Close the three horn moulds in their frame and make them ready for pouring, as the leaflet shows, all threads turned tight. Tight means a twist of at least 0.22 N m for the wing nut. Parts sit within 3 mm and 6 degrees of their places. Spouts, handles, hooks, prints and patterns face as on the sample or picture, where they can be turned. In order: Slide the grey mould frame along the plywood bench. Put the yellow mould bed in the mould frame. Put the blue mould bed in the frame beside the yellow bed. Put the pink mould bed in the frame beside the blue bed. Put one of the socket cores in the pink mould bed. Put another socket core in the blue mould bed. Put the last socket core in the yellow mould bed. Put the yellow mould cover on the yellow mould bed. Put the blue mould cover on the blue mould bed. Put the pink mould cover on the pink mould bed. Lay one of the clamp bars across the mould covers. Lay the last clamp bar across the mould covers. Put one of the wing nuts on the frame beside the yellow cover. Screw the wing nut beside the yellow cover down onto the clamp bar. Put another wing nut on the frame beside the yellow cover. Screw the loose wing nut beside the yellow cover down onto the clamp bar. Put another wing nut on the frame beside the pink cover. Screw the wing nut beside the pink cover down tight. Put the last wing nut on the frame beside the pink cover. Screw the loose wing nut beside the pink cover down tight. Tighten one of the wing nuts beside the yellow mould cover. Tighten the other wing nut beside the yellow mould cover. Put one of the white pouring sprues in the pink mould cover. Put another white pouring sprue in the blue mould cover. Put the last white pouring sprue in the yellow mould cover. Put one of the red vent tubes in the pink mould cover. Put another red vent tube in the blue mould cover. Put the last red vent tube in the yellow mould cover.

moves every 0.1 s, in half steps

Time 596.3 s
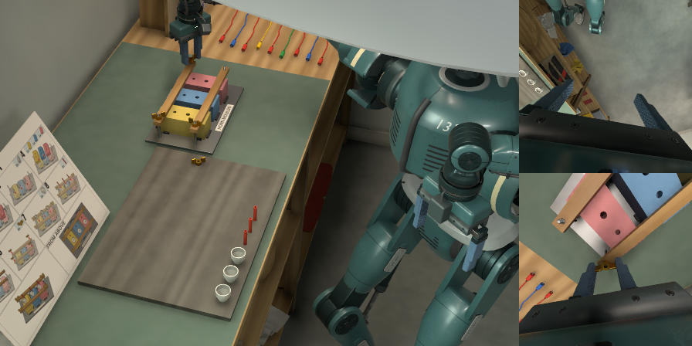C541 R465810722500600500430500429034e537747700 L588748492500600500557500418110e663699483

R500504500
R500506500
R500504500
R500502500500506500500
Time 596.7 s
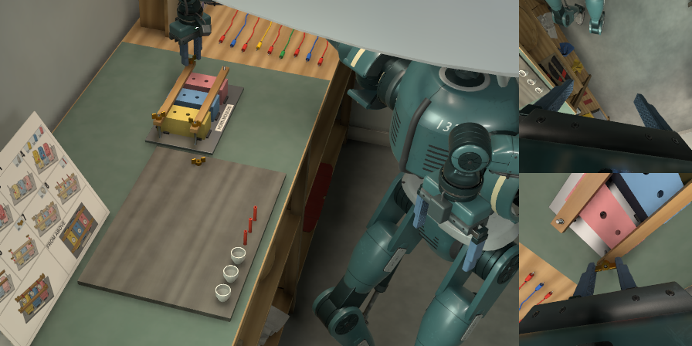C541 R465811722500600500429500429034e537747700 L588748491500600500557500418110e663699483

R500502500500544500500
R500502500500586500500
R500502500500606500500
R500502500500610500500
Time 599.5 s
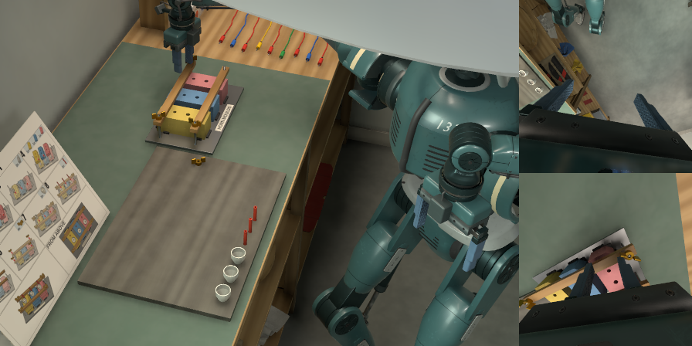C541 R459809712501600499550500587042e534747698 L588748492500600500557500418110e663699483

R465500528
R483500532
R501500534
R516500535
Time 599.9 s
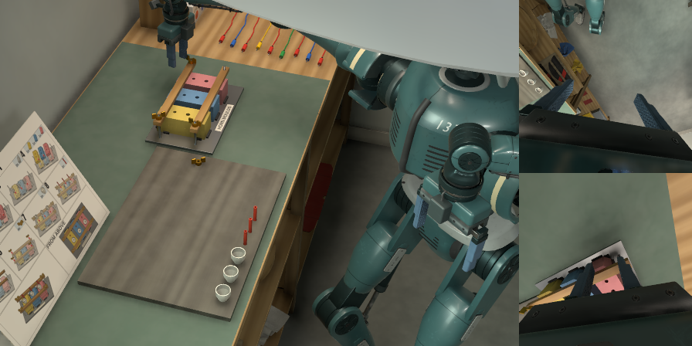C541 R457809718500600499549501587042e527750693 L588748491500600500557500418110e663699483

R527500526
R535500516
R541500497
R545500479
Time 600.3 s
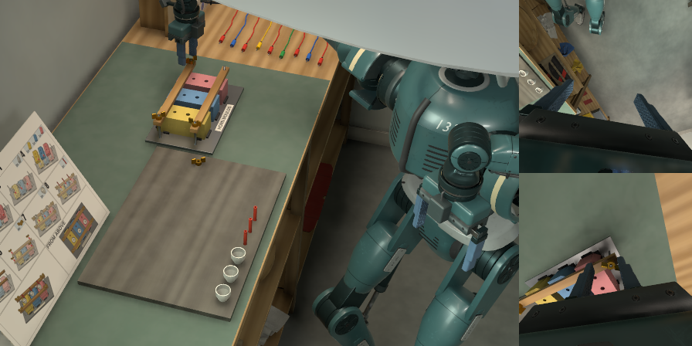C541 R464809720500600500549500587042e535747699 L588748492500600500557500418110e663699483

R538500468e544488527
R518500464
R498500463
R486500468
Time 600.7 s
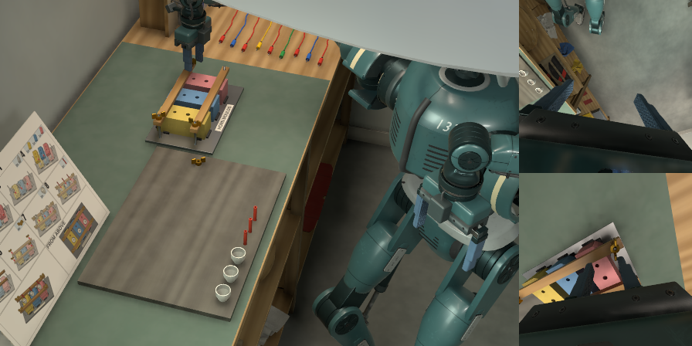C541 R467809713500600500550500587043e541745702 L588748492500600500557500418110e663699483

R475500475
R465500486
R456500504
R457502521
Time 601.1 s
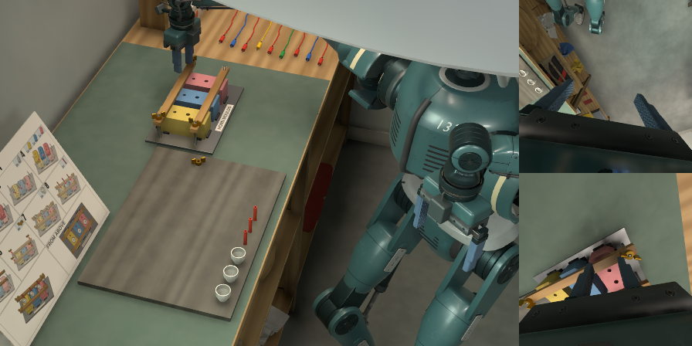C541 R460809712501600499550500587042e534747698 L588748491500600500557500418110e663699483

R466502531
R481500532
R493498521
hold
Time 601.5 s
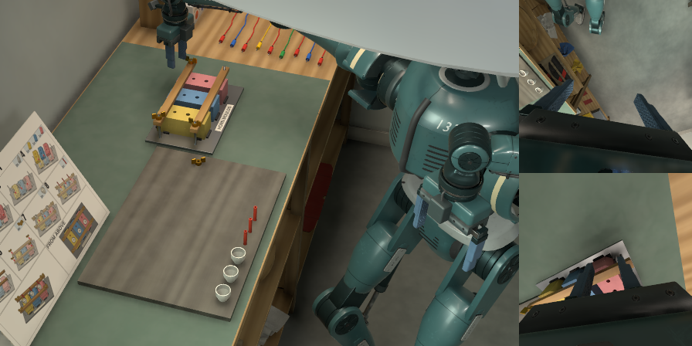C541 R456809717500600499550501587042e527750693 L588748491500600500557500418110e663699483

hold
hold
R508500515
R516500527
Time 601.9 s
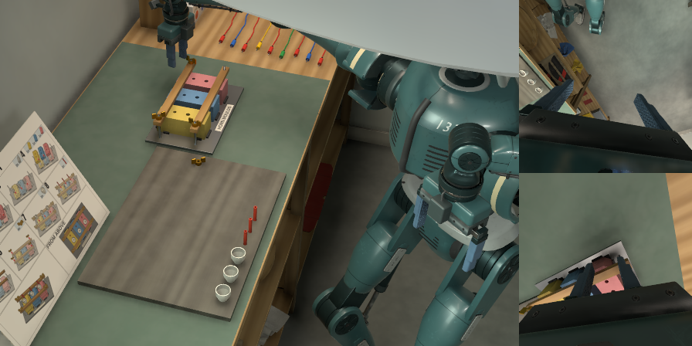C541 R457809718500600499549501587042e527750693 L588748491500600500557500418110e663699483

R527500526
R535500516
R543500498
R545500479
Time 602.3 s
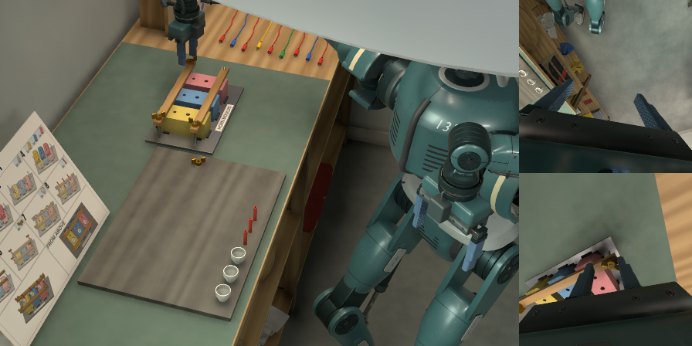C541 R464809720500600500549500587042e535747699 L588748492500600500557500418110e663699483

R536500468
R520500465
R499502466
R486502468
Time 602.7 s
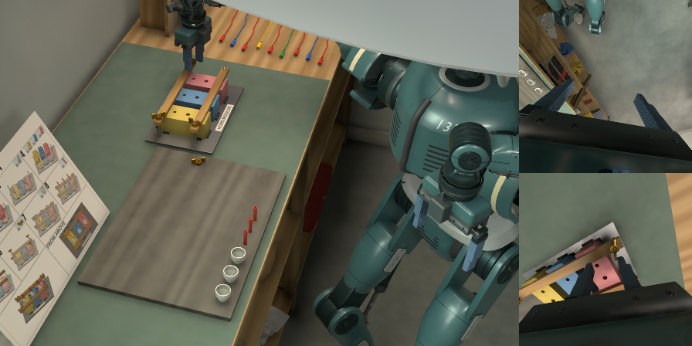C541 R467809713500600500550500587043e541744702 L588748492500600500557500418110e663699483

R473500474
R465500486
R458500507
R456500523
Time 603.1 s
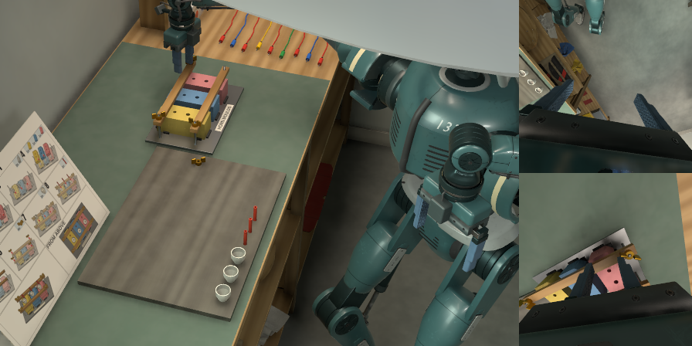C541 R460809712501600500550500587042e534747698 L588748491500600500557500418110e663699483

R465500528
R483500532
R501500534
R514500534
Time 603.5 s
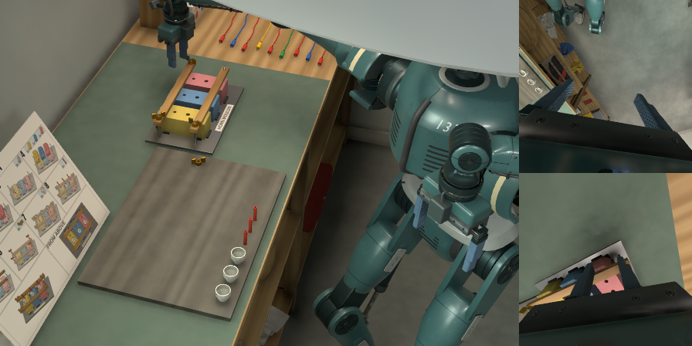C541 R457809718500600499550501587042e527750693 L588748491500600500557500418110e663699483

R525500527
R533500515
R544500496
R548500478e561480538
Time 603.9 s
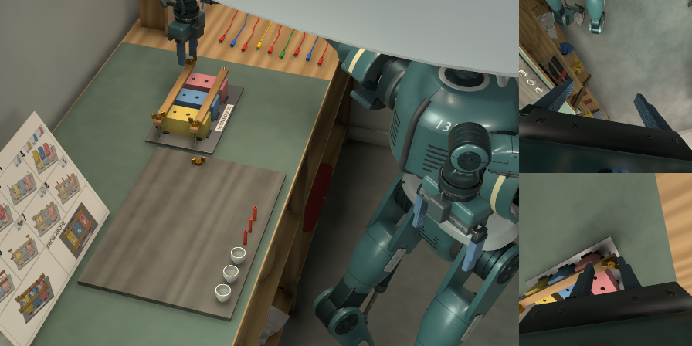C541 R464809720500600500549500587042e535746699 L588748492500600500557500418110e663699483

R538500468
R518500464
R499500466
R484500467
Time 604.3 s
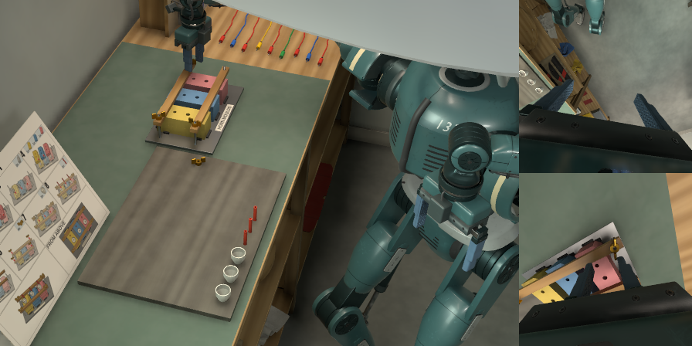C541 R467809713500600500550500587043e541744702 L588748492500600500557500418110e663699483

R473500474
R465500486
R458500507
R455500521
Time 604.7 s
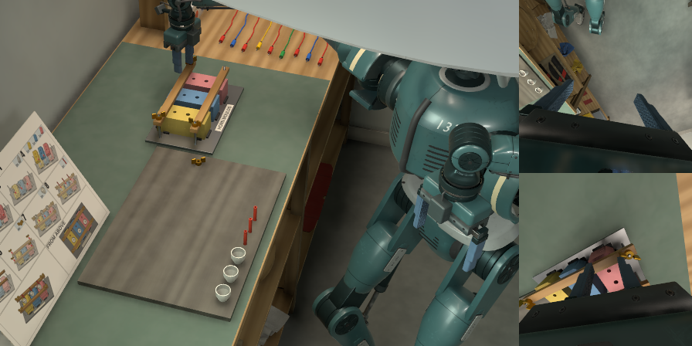C541 R460809712501600500550500587042e534747698 L588748491500600500557500418110e663699483

R465500528
R482502534
R501500534
R514500532
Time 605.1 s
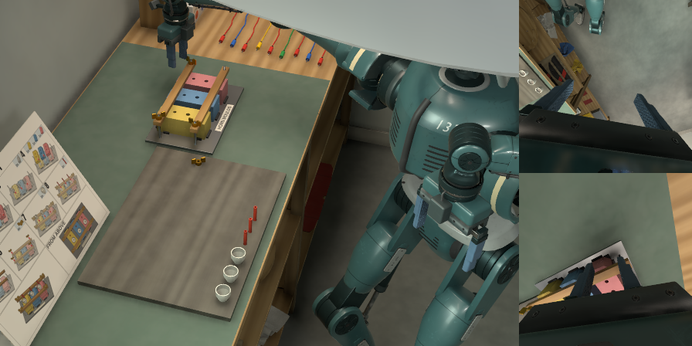C541 R457809718500600499549501587042e527750693 L588748491500600500557500418110e663699483

R527500526
R535500516
R528500516
R520500517
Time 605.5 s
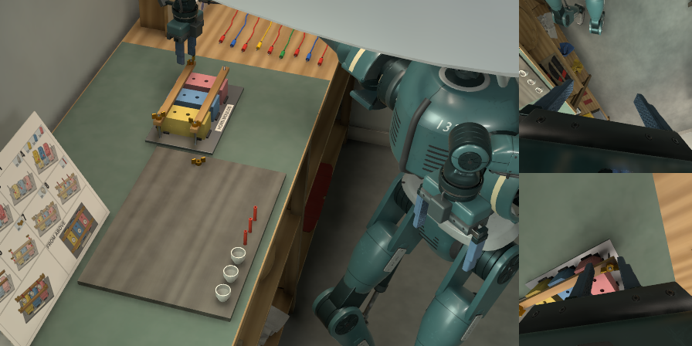C541 R462809722500600499549501587042e533748697 L588748492500600500557500418110e663699483

R517500506
R518500491500492500500
R513500492500456500500
R506500496500418500500
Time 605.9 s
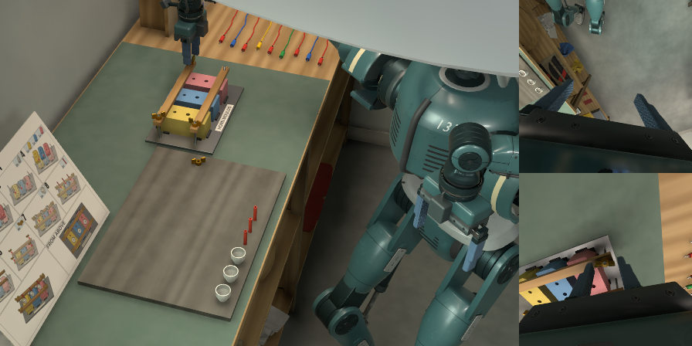C541 R465809722500600500528500596042e537746700 L588748492500600500557500418110e663699483

R499502497501398498500
R498500499501392498460
R500500500500390500460
R500500500500392500462e503506503
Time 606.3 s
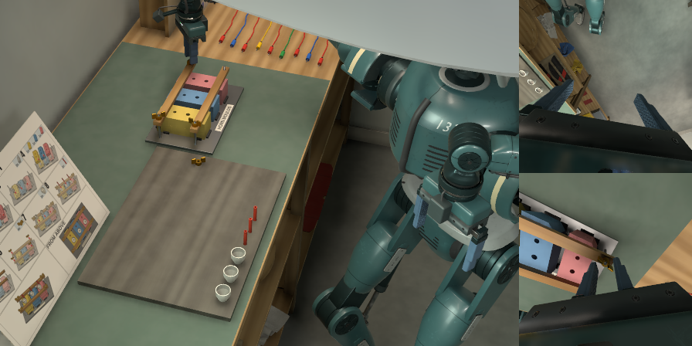C541 R465809722500600500449500586024e537745700 L588748491500600500557500418110e663699483

R500500500500396500500
R500500500500404500500
R500500500500442500500
hold
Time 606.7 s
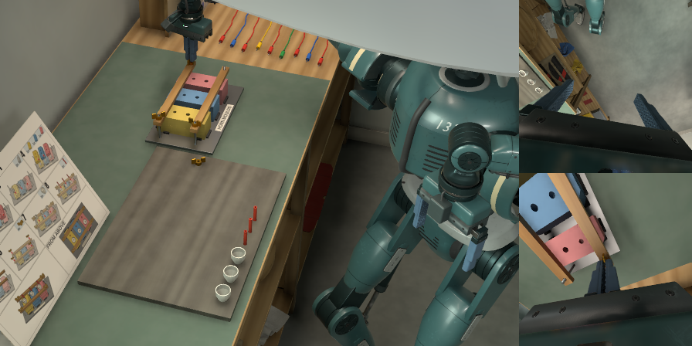C541 R465809722500600500412500547003e537746700 L588748492500600500557500418110e663699483

R501500498500496500500
hold
hold
R500500500498548499505
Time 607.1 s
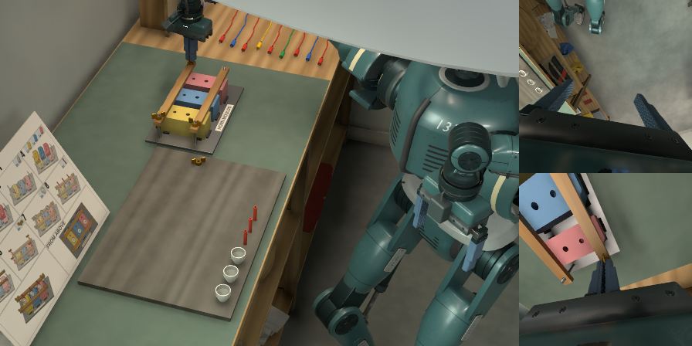C541 R465809722500600500413500550003e537746700 L588748492500600500557500418110e663699483

R500500500498594499500
R501500498500608500500
R501500498500610500500
R500500500500610500500
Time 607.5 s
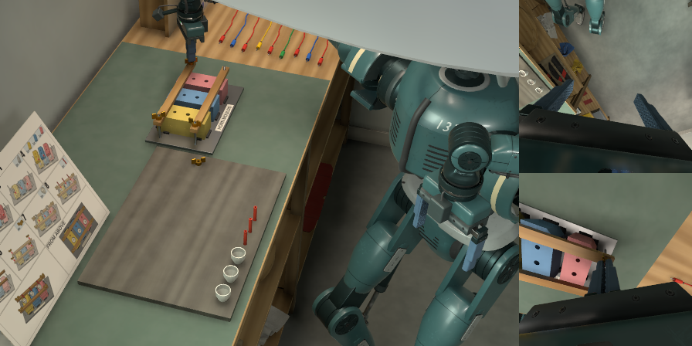C541 R465809722500600500477500597003e537746700 L588748492500600500557500418110e663699483

R500500500500604500500
R500500500500566500500e504504501
hold
hold
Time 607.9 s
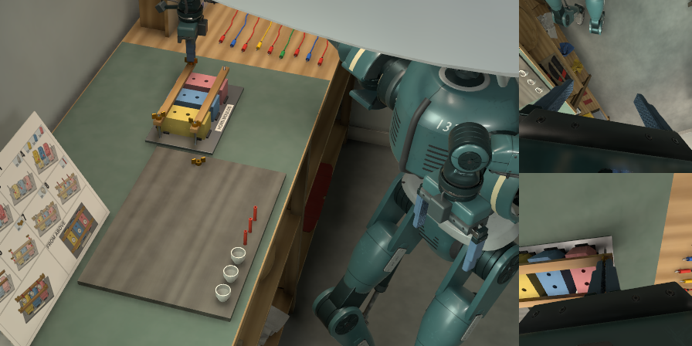C541 R465809722500600500515500599004e537746700 L588748492500600500557500418110e663699483

R500500500500502500505
R500500500500502500511
hold
R500500500500502500500
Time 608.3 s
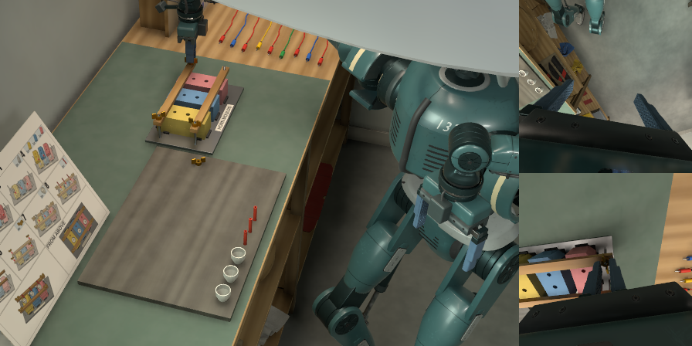C541 R465809722500600500515500599015e537746700 L588748492500600500557500418110e663699483

hold
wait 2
R500494500
R501488498500500500533
R501480490500496500500
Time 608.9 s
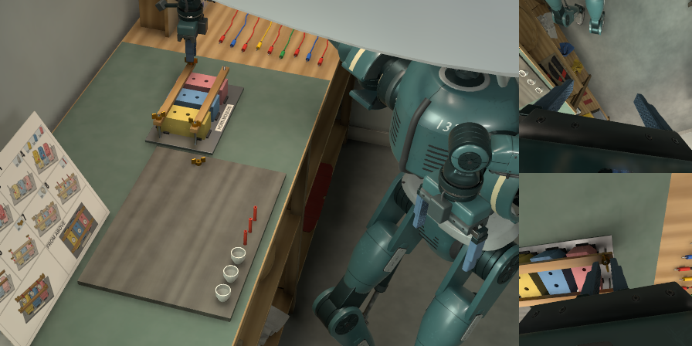C541 R465808721500600500515500599023e537746700 L588748492500600500557500418110e663699483

R503474473500490500500
R508478437500472500500
R512488403500452500500
R513496386500438500500
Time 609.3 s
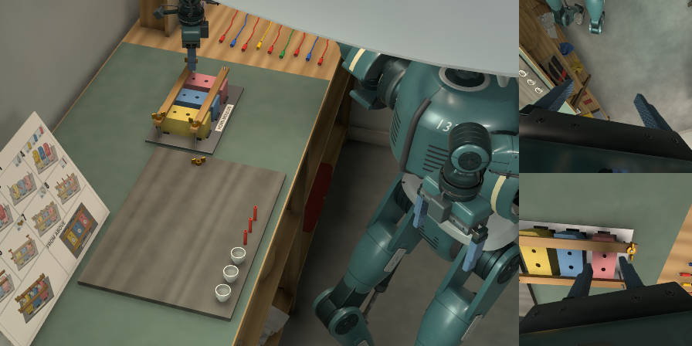C541 R467804705500600500488500599048e542743702 L588748492500600500557500418110e663699483

R512500382498430499500e511504506
R514502384498426499500
R513502386498424499500
R514504391498424499500
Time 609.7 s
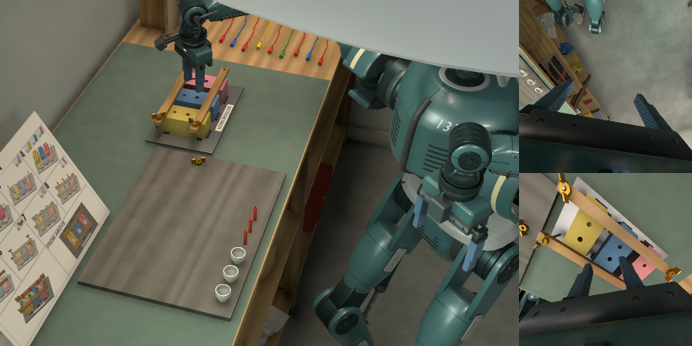C541 R470804680500600500437500578048e542744703 L588748492500600500557500418110e663699483

R513504393498424499500
R512502394500426500500
R513502393500426500500
R512504388499424497500
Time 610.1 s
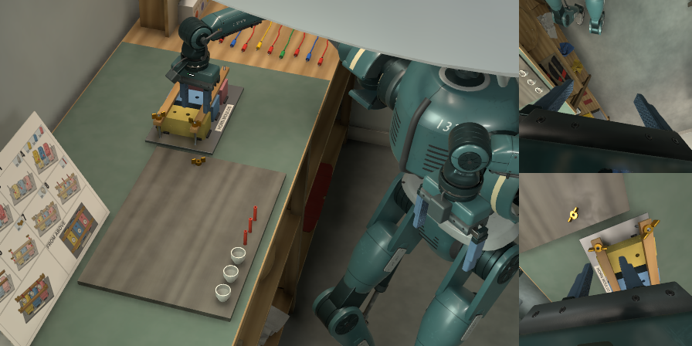C541 R473804657500600500405500530048e536746700 L588748492500600500557500418110e663699483

R513508386499426497500
R512528394500432500500
R512550409500440500500
R507558441498456499500
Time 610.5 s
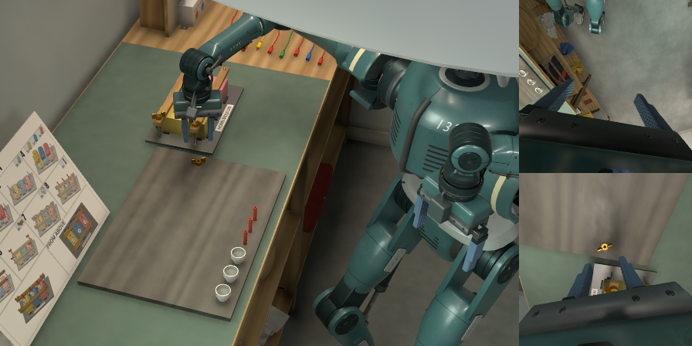C541 R475812635500600500402500481048e526750692 L588748491500600500557500418110e663699483

R503556473498472499500
R500538494499488502500
R500520500
R500508500
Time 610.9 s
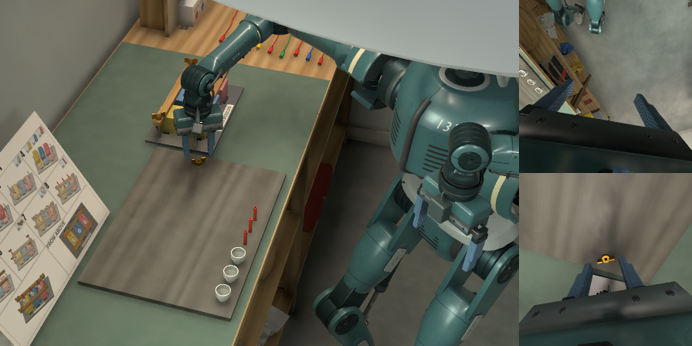C541 R476819633500600500404500473048e523752690 L588748492500600500557500418110e663699483

hold
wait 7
R498500499
hold
hold
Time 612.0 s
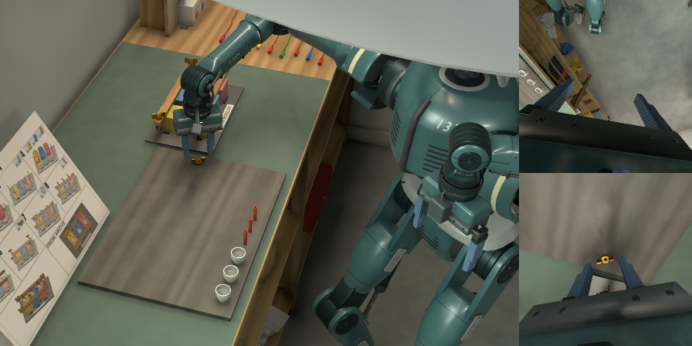C541 R475819633500600500404500473048e523752690 L588748492500600500557500418110e663699483

hold
R500506500501498498500
R500514500501496498500
R499526502
R499530502
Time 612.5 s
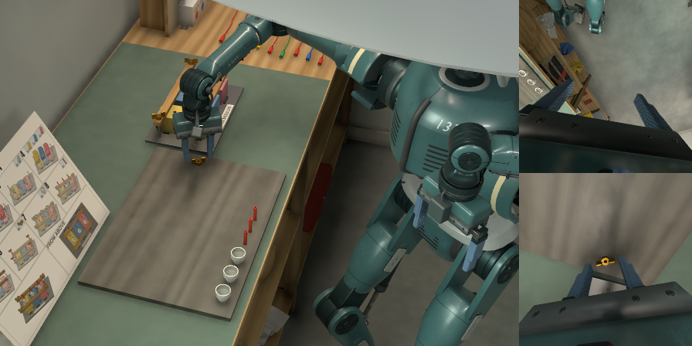C541 R475822633501600500404501471048e523753689 L588748491500600500557500418110e663699483

R500524500
R501514498
hold
hold
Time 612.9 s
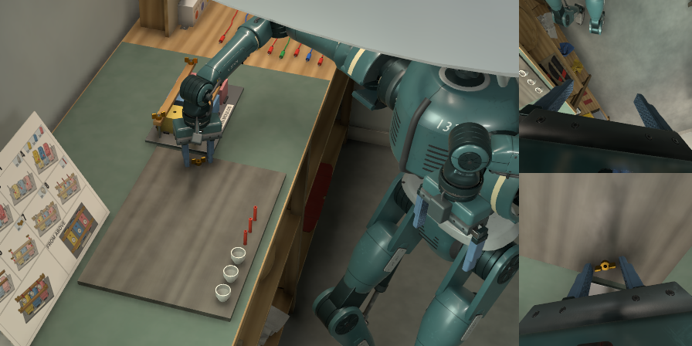C541 R475826633501600500404501471048e522754689 L588748492500600500557500418110e663699483

R500500500500500500460
R500500500500500500460
R500500500500500500460
R500500500500500500464
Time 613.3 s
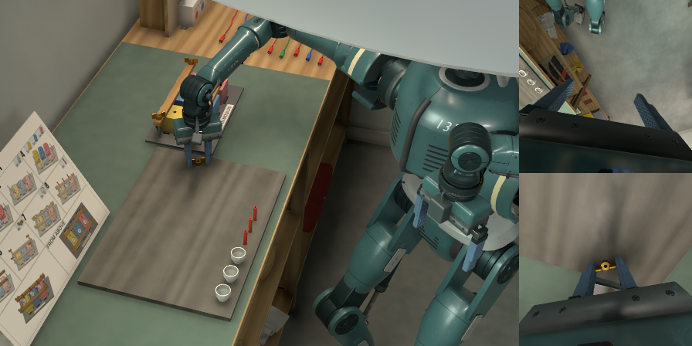C541 R475826633501600500404501471035e522754689 L588748492500600500557500418110e663699483

hold
hold
R500496500
R500488500
R500470500
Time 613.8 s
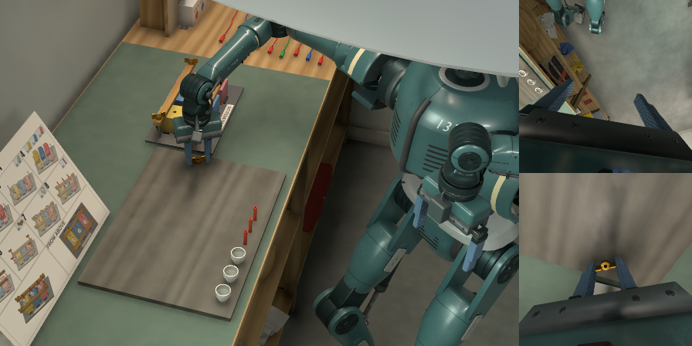C541 R475824633501600500404501471034e522754689 L588748492500600500557500418110e663699483

R501452504
R502428518
R503410535
R511420563
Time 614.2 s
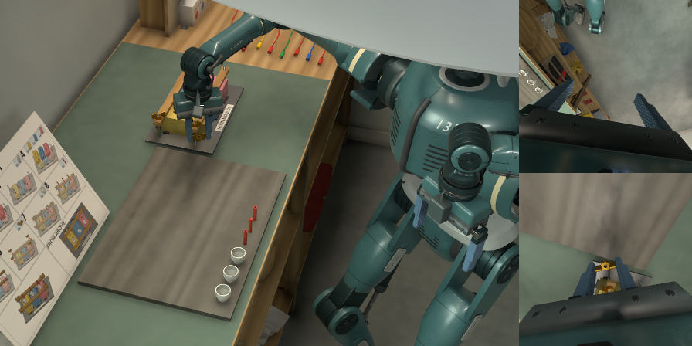C541 R476807639500600500404500471034e526750693 L588748491500600500557500418110e663699483

R515444587
R515470604e569478546
R515490611500502500500
R517500613
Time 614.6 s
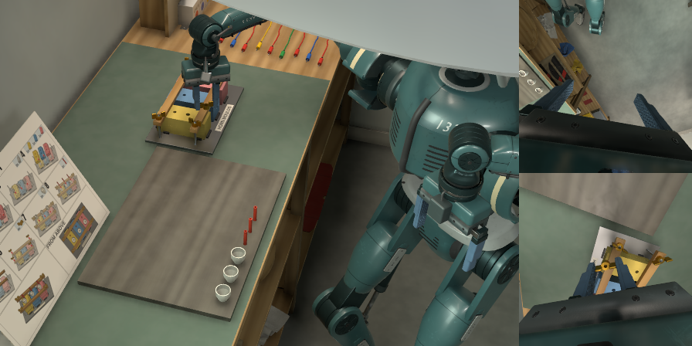C541 R480802662500600500404500472034e541745702 L588748492500600500557500418110e663699483

R519502614
R519500614
R518500616500502500500e557488517
R517500613e546498513
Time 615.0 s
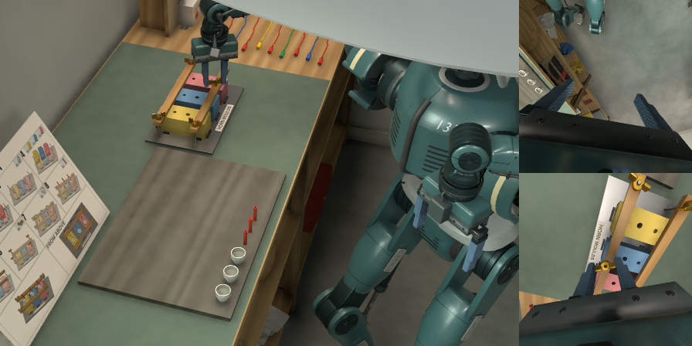C541 R484802687500600499404500473034e555740707 L588748492500600500557500418110e663700483

R517500613
R517502613
R517506607
R512512582502502501500
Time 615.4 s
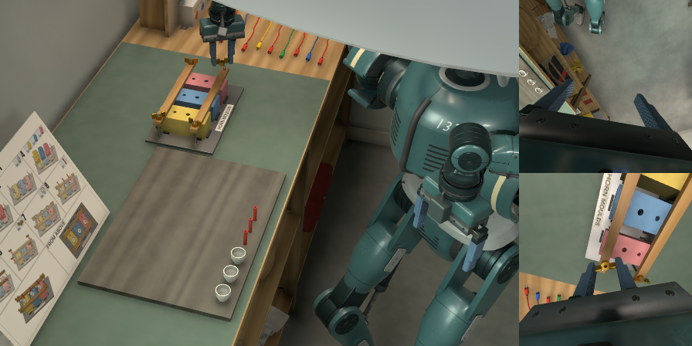C541 R487803711500600499404500473034e562739708 L588748492500600500557500418110e663699483

R509518554
R504518525
R500514506
hold
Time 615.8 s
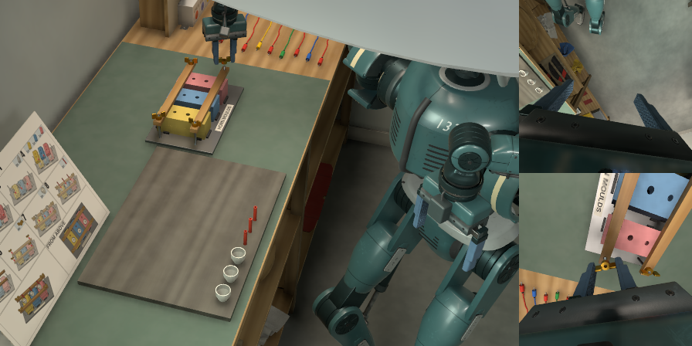C541 R488806716500600500404500474034e562740708 L588748492500600500557500418110e663699483

R500502500
hold
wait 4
R501504498
R501508498
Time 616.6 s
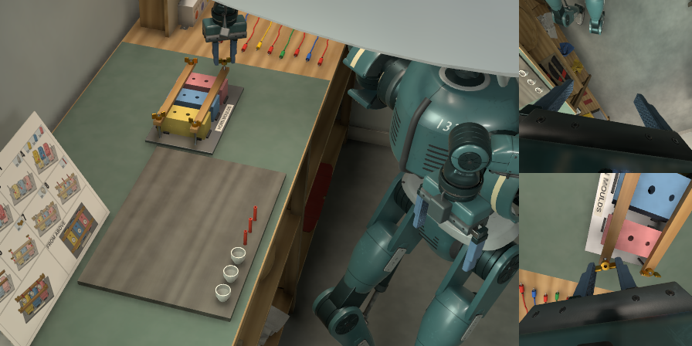C541 R488807716500600500404500474034e562740708 L588748492500600500557500418110e663699483

R500508500
R500506500
R500504500
hold
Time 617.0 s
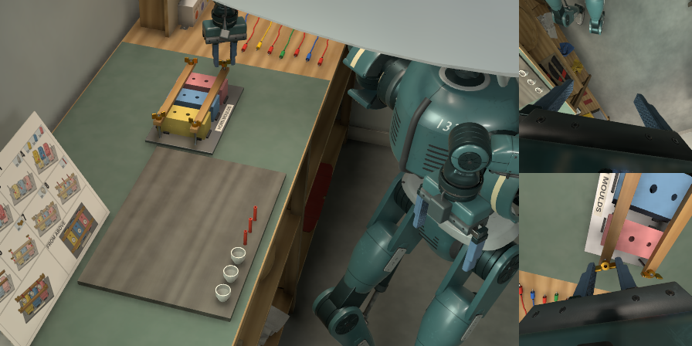C541 R488808716500600500404500474034e562740708 L588748492500600500557500418110e663699483

R500502500
R500502500
R500502500
R500502500
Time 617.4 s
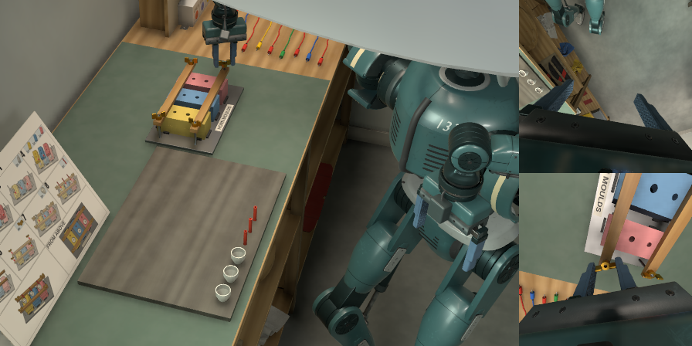C541 R488809716500600500404500474034e562740708 L588748492500600500557500418110e663699483

R500506500
R500508500
hold
hold
hold
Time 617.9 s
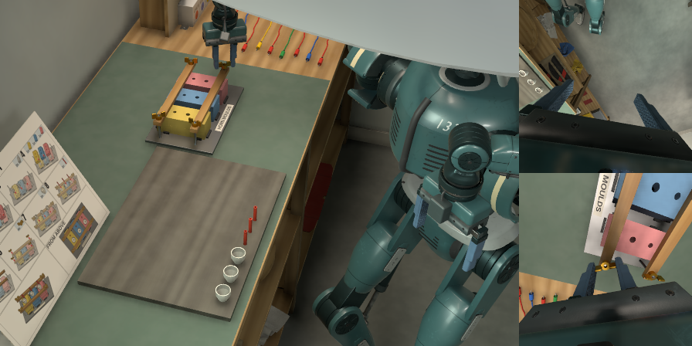C541 R488810716500600500404500474034e562740708 L588748492500600500557500418110e663699483

R500504500
R500508500
hold
R500502500500506500500e504510501
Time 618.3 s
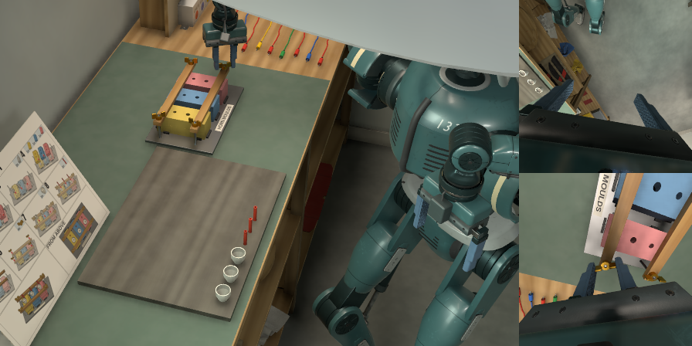C541 R488811716500600500403500474034e561740708 L588748491500600500557500418110e663699483

R500502500500544500500
R500502500500586500500
R500502500500604500500
R500502500500608500500e498496499
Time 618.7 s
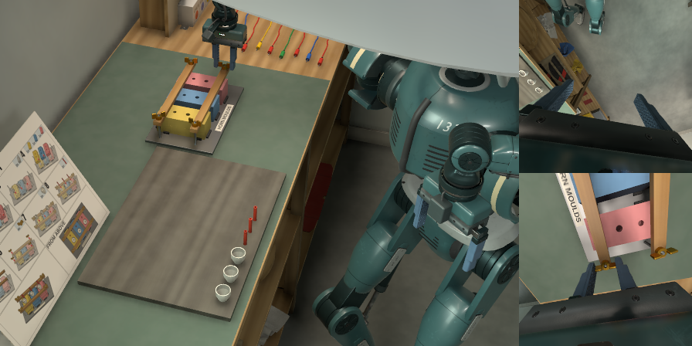C541 R488811716500600500407500536034e561740708 L588748491500600500557500418110e663699483

R500502500500610500500
R500502500500610500500
R500502500500610500500e498496499
R500502500500610500500
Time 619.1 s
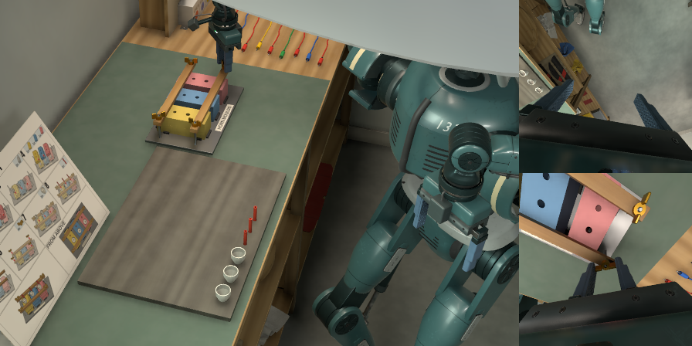C541 R488811716500600500464500593034e561738708 L588748491500600500557500418110e663699483

R500502500500610500500
R500502500500610500500e496494499
R500502500500610500500
R500502500500608500500
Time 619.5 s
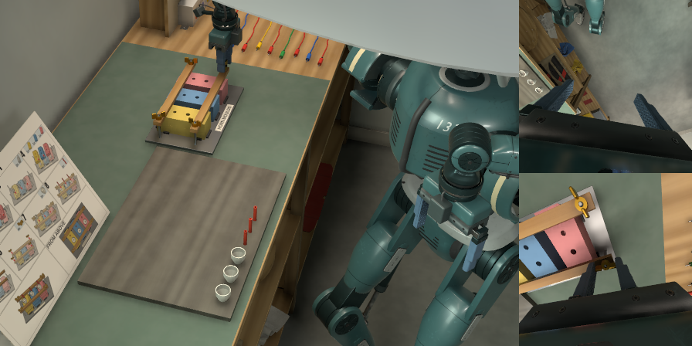C541 R488811716500600500545500589034e561737708 L588748492500600500557500418110e663699483

R500502500500608500500e496494499
R500502500500598500510
R500502500500560500508
R498500499
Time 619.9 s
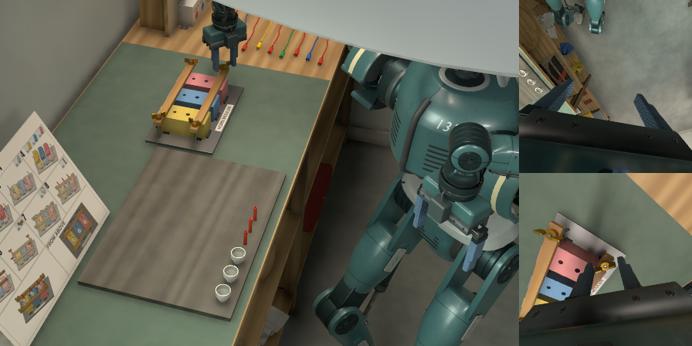C541 R488811716500600500586500551042e560735707 L588748492500600500557500418110e663699483

R498498499500504500500
R499498502
R494496513
R490490524
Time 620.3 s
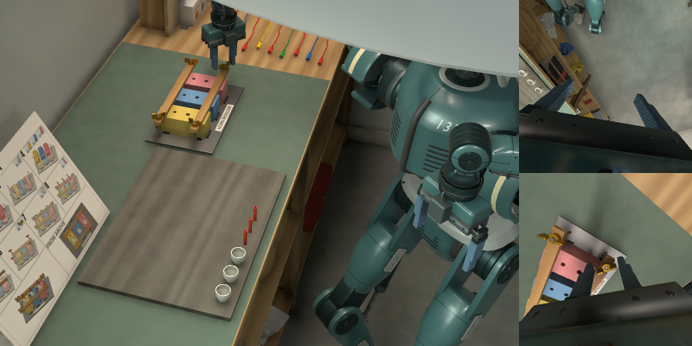C541 R487810717500600500587500550042e559735707 L588748492500600500557500418110e663699483

R502490532
R519492538
R527496532e521502505
R532498519
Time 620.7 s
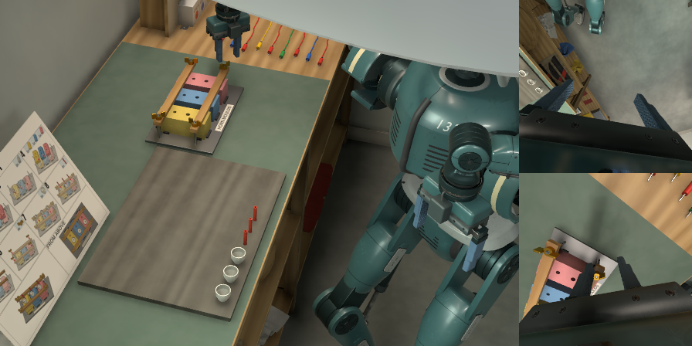C541 R491809724500600500587500550042e561735708 L588748492500600500557500418110e663699483

R532500505
R532500492
R532500475
R528500461
